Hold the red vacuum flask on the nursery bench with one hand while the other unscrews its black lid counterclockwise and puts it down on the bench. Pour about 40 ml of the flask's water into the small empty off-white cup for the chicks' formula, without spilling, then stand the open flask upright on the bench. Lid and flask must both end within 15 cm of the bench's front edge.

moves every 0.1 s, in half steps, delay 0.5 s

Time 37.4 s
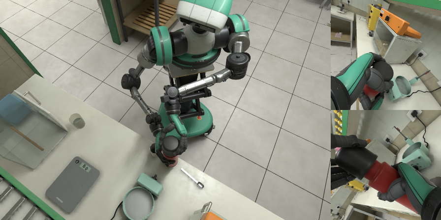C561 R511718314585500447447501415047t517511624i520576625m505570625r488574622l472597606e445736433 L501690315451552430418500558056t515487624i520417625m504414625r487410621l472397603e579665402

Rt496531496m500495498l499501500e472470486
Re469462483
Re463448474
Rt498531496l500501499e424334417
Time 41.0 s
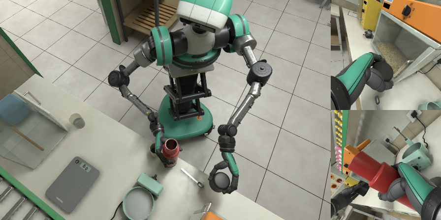C561 R511718314584501446446500416047t515511624i521576625m504570625r487575621l472604602e432722426 L554714281440552439428500570056t515487624i520417625m504414625r487410621l472397603e609681400

L500562500
L501544502
L500526500
hold
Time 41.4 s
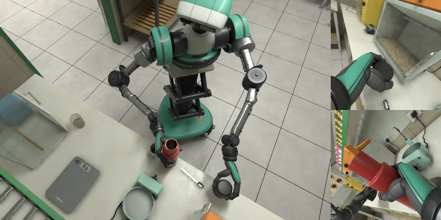C561 R511718314584501446446500416047t515511624i521576625m504570625r487575621l472604602e432722426 L558731279440552440429500571056t515487624i520417625m504414625r487410621l472397603e605691400

Rt501531496l500501499
hold
hold
hold
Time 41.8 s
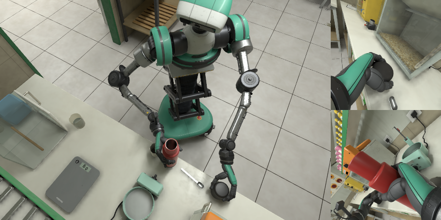C561 R511718314584501446446500416047t515511624i521576625m504570625r487575621l472604602e432722426 L558742279440552439429500571056t515487624i520417625m504414625r487410621l472397603e601696401

hold
L502500499
L501500497
hold
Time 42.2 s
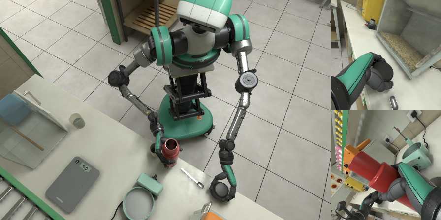C561 R511718314584501446446500416047t515511624i521576625m504570625r487575621l472604603e432722426 L558742279440552439429501571056t515487624i520417625m504414625r487410621l472397603e600696401

hold
hold
L500502500
L500506500
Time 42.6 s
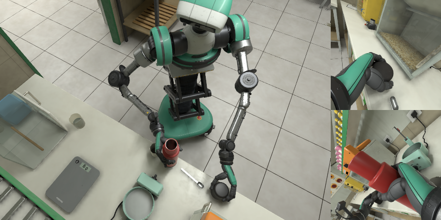C561 R511718314584501446446500416047t515511624i521576625m504570625r487575621l472604603e432722426 L558742279440552439429500571056t515487624i520417625m504414625r487410621l472397603e600696401

L500510500
L500512500
L501512502
L498510501
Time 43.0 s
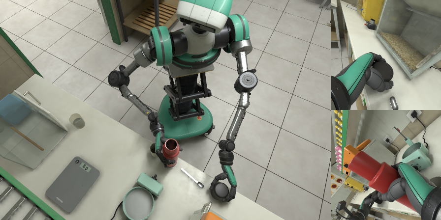C561 R511718314584501446446500416047t515511624i521576625m504570625r487575621l472604603e432722426 L558742279440552439429501571056t515487624i520417625m504414625r487410621l472397603e599696401

R500498500 L500498500
hold
hold
hold
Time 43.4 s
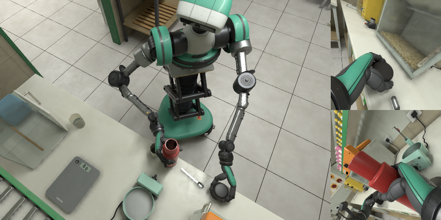C561 R511718314584501446446500416047t515511624i521576625m504570625r487575621l472604603e432722426 L558744279440552439429501571056t515487624i520417625m504414625r487410621l472397603e598698401

hold
hold
R500490500 Lt501472495i500516499m500511499r501505500
R500478500501500502500e496492495 Lt500492500i500505500m500503500r500501500
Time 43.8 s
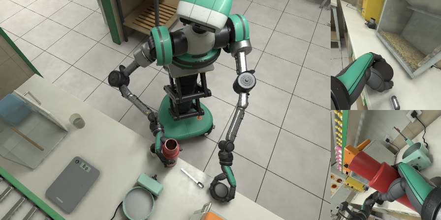C561 R511718314584501446446501416047t515511624i520576625m504570625r487575621l472604603e432722427 L558744279440552439429501571056t515487624i520418625m504414625r487410621l472397603e598698401

R500456500l498502499e494488492 L501500502t500501500i500499500m500499500r500499500
R501440502e491482489 Lt500501500m500499500r500499500
R501424502l499503498e489476485 Lt500500499i499498500m500498500r500498500
R499416503e489472483 Lt500501500i499498500m500498500r500497500
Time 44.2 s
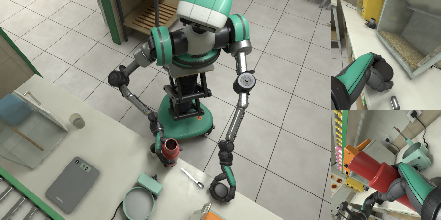C561 R510718314584501446446501416047t515511624i520576625m504570625r487575621l472604603e432722426 L558744279440552439429501571056t515487624i521417625m504414625r487410621l472397603e598698401

R488424507502500506500e479462491 Lt500507500i500494500m500494500r500494500
R470438512505500511500e469452504 Lt500514500i500488500m500489500r500489500l500499500
R450456521506498515500e457436527 Lt500516500i501485500m500485500r500491500l500499499
R434474528510498520500e455432547 L501496502t500513500m500488500r500493500l500499499
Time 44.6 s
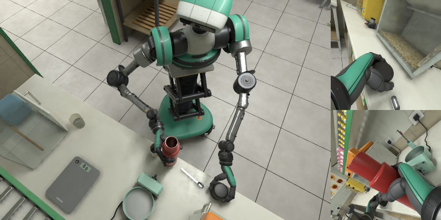C561 R510706314584501446446500416047t514511624i520576625m504570625r487575621l470606601e430719424 L558744279440552439429501571062t515490624i521415625m504412625r487408621l472397603e598698401

R425488534513498525500e463450563 L502490504i500496501r500495500
R420498536512498528500 L505486507i500498500m500499500
R421510533511496530500t503531497r501494499 L514478512m500502500
R424518532511496532500 L520466518r500501500
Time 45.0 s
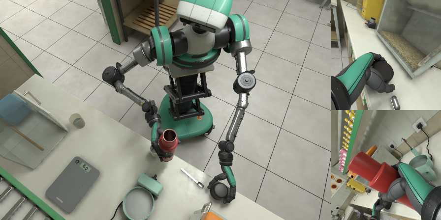C561 R502692317584510447446499416047t514511624i520576625m504570625r487575621l471606602e424709426 L558745279440552440429500571091t515505624i521400625m504398626r487397621l472398603e598698401

R429532527510496535500 L523456525r500503500
R435544525509496537500 L523450529
R438550522509496537500e504508535 L521446535
R439550521509496537500e506512530 L517444541
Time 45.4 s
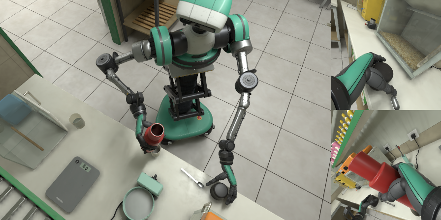C561 R487693324582528449448496415047t514511624i520576625m504570625r487575621l471606601e418700440 L559742280440552439429500571096t515510624i521397625m504395626r487393621l473399604e603696401

R446550521508494536500e506514526 L510440546
R451550518508494536500e506512519 L506438552
R460548514508496536500 L503438555
R470544512510498535500e502502504 L503438555
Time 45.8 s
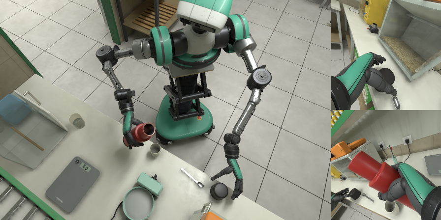C561 R473703329573551454452489413048t515510624i520576625m504571625r488575621l471606601e418700450 L564732286440552439429501570096t515510624i521397625m504397626r487396621l473399604e618690404

R482544510510500535500e503512497 L502444551
R491538504507500532500e501506491 L501450545
R496536502508500529500e495492487 L501466532
R499534503507500527500e494484485 L500476520
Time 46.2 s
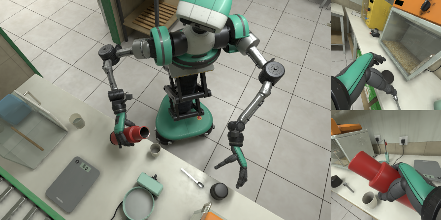C561 R461715333559570460459483410048t515510624i520576625m504571625r488576621l471606601e419702455 L566718297440552439429501570096t515510624i521397625m504397626r487396621l473399604e631683408

R501530502506500526500 L499490509l499498499
R501524502506500524500t502532496l501499500
R503518501506500519500l501497502
R503514501505500517500l501500500
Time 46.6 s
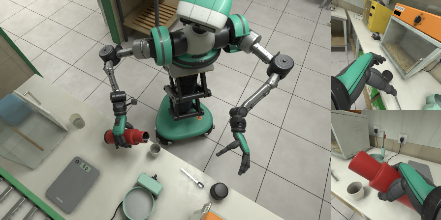C561 R458727334539585465464480409048t515510624i520576625m504571625r488576621l471606601e419703454 L566708307440552439429500570096t515510624i521397625m504397626r487396621l473399604e638678412

R503508501504500514500r500493498l500501500
R501504502503500512500
R503498501503500512500m499495499l500498501 L501498502
R503496501504500509500
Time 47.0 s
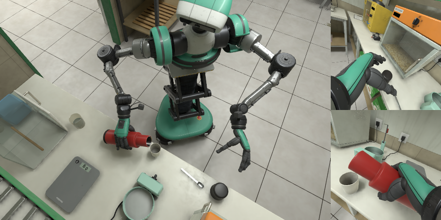C561 R458733334526591469467478408048t516511624i520576625m504570625r488575621l472603603e418700451 L566707307440552439429500570096t515510624i521397625m504397626r487396621l472398604e638677413

R501496502502500506500 Ll500499500
hold
hold
R500496500502500504500
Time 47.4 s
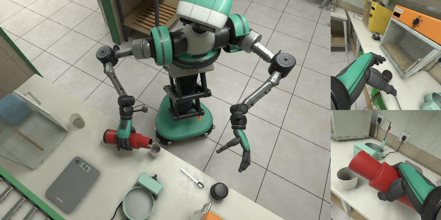C561 R458735334519594470469477408048t516511624i520576625m504571625r488575621l472604603e418699448 L566707307440552439429500571096t515510624i521397625m504397626r487396621l472398604e638677413

hold
L501498502
hold
hold
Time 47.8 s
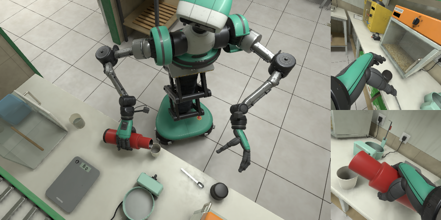C561 R458735334518594471469477408048t516511624i520576625m503570625r487575621l472602603e417699448 L566707307440552439429500571096t515510624i521397625m504397626r487396621l472398603e638677413

hold
hold
hold
hold
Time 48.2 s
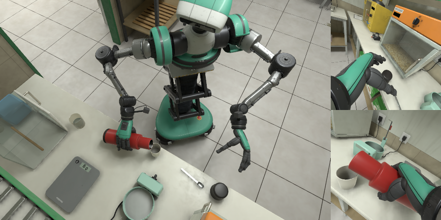C561 R458735334517594472469478408048t516511624i520576625m503570625r487575621l472602603e417698447 L566707307440552439429500571096t515510624i521397625m504397626r487396621l472397603e638677413

hold
Rt500532496r501494499
hold
hold
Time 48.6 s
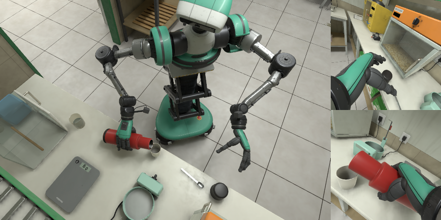C561 R458735334517594471469478408048t516511624i520576625m503570625r487575621l472602603e417698447 L566707307440552439429500571096t515510624i521397625m504397626r487396621l472397603e638677413

R501494502
R501494502500500504500
R503494501500500506500
R505494502503500507500
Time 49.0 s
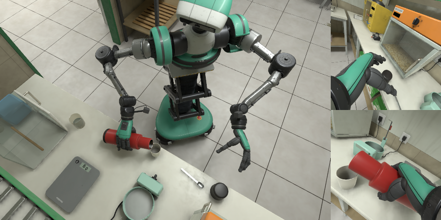C561 R458735334517594471469478408048t515511624i520576625m503571625r488576622l472602603e417698447 L566707307440552439429500571096t515510624i521397625m504397626r487396621l472397603e638677413

R505494502503500507500
R507496501501500508500
R509496501502500510500
R509494501502500510500
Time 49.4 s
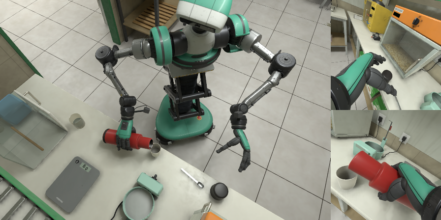C561 R458735334515595471470477408048t515511624i520576625m503571625r488576622l472602603e417698447 L566707307440552439429500571096t515510624i521397625m504397626r487396621l472397603e638677413

R510494502505500511500
R507494501505500511500
R504492500502500510500
R503492501502498510500
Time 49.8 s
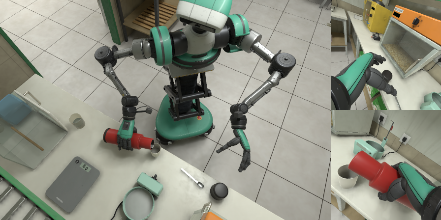C561 R459735334510596473471477407048t515511624i520576625m503571625r488576622l472602603e417697444 L566707307440552439429500571096t515510624i521397625m504397626r487396621l472397603e638677413

R503492503502498510500
R503492501501500508500
R501494502503500507500
R501494502503500507500
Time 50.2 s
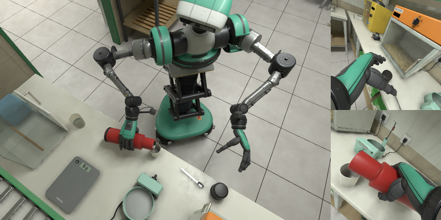C561 R460734334503597475473477407048t515511624i520576625m503571625r488576622l472602603e416694441 L566707307440552439429500571096t515510624i521397625m504397626r487396621l472397603e638677413

R500494500
R500494500502500504500
R501494502
hold
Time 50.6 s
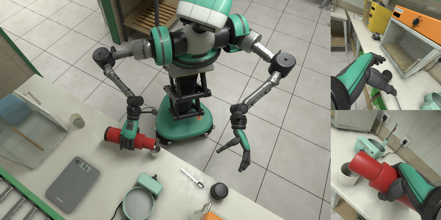C561 R460734334499597476474477406048t515511624i520576625m503571625r488576622l472602603e416693439 L566707307440552439429500571096t515510624i521397625m504397626r487396621l472397603e638677413

R501494502499500503500
hold
hold
hold
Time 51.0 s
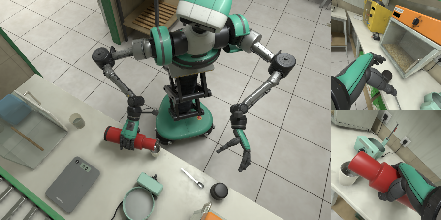C561 R460733334497597477475477406048t515511624i520576625m503571625r488576622l472602603e416692438 L566707307440552439429500571096t515510624i521397625m504397626r487396621l472397603e638677413

hold
hold
R503498501t502531496m501495498r500494498
hold
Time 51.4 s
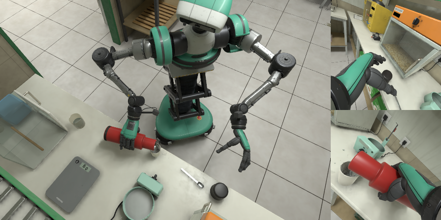C561 R460733334496597476475476406048t515511624i520576625m503571625r488576622l472602603e416692438 L566707307440552439429500571096t515510624i521397625m504397626r487396621l472397603e638677413

hold
hold
hold
hold
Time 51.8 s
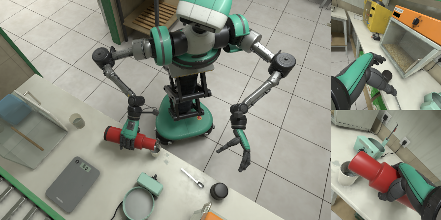C561 R460733334496597476475476406048t515511624i520576625m503571625r488576621l472602603e416692438 L566707307440552439429500571096t515510624i521397625m504397626r487396621l472397603e638677413

hold
hold
hold
hold
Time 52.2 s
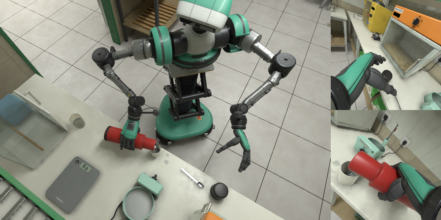C561 R460733334496597476475476406048t515511624i521576625m504571625r488576621l472602603e416692438 L566707307440552439429500571096t515510624i521397625m504397626r487396621l472397603e638677413

hold
hold
hold
hold
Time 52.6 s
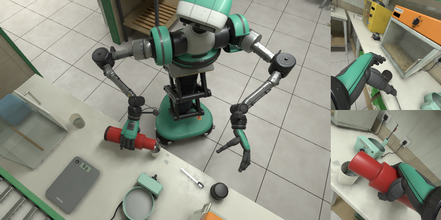C561 R460733334496597476475476406048t515511624i521576625m504571625r488576621l472602603e416692438 L566707307440552439429500571096t515510624i521397625m504397626r487396621l472397603e638677413

R501496502500500500500
R499500503498500490500
R498504501496500480500
R498508501494502476500 L501498502
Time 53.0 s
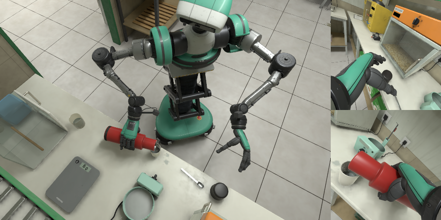C561 R460733334496597476475476406048t515511624i521576625m504571625r488576621l472602603e416692438 L566707307440552439429500571096t515510624i521397625m504397626r487396621l472397603e638677413

R499508503495500478500e501512528
R499506503496500480500
R499502503496500484500
hold
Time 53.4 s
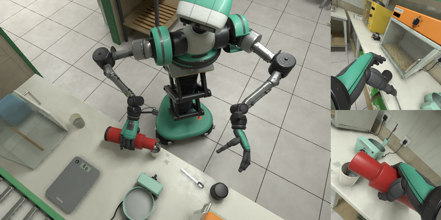C561 R460734334506596474472477407048t515511624i521576625m504571625r488576621l472602603e417695441 L566707307440552439429500571096t515510624i521397625m504397626r487396621l472397603e638677413

hold
hold
hold
hold
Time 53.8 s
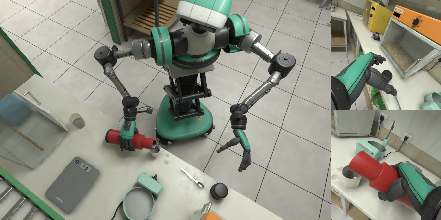C561 R461736334519594471469478407048t515511624i521576625m504571625r488576621l472602603e417698446 L566707307440552439429500571096t515510624i521397625m504397626r487396621l472397603e638677413

hold
hold
hold
hold
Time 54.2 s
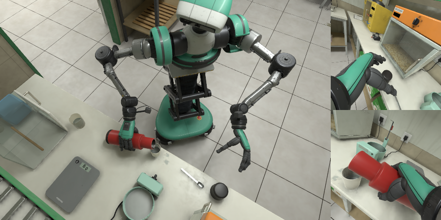C561 R461736334520594471469478408048t515511624i521576625m504571625r488576621l472602603e417698447 L566707307440552439429500571096t515510624i521397625m504397626r487396621l472397603e638677413

hold
hold
hold
hold
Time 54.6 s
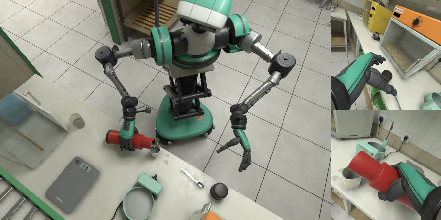C561 R461736334520594471469478408048t515511624i521576625m504571625r488576621l472602603e417698447 L566707307440552439429500571096t515510624i521397625m504397626r487396621l472397603e638677413

hold
hold
hold
hold
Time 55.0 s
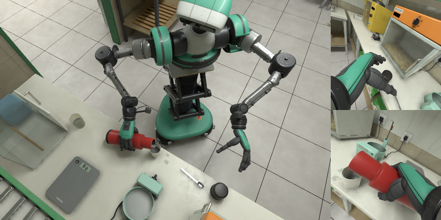C561 R461736334520594471469478408048t515511624i521576625m504571625r488576621l472602603e417698447 L566707307440552439429500571096t515510624i521397625m504397626r487396621l472397603e638677413

hold
hold
hold
hold
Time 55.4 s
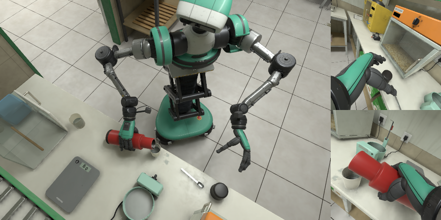C561 R461736334520594471469478408048t515511624i521576625m504571625r488576621l472602603e417698447 L566707307440552439429500571096t515510624i521397625m504397626r487396621l472397603e638677413

hold
hold
hold
hold
